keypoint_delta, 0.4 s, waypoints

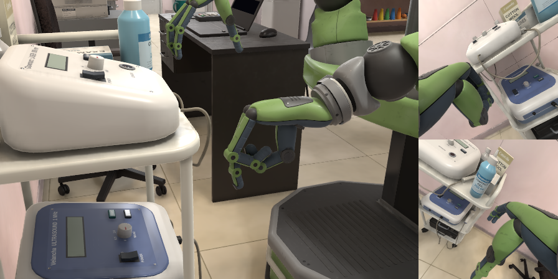R -1 195 957, 0 100 0, -95 0 -32, 118, tips 15 -28 141, 23 110 144, 6 110 144. L 44 302 569, -45 89 -10, 86 46 20, 0, tips 22 -48 91, 16 -41 144, 7 -34 81. Camera 1025, 0 39 92, 100 0 0

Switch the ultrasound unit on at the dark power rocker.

R500500500 L446625527440465497447455500t501499500i500500500m500500500
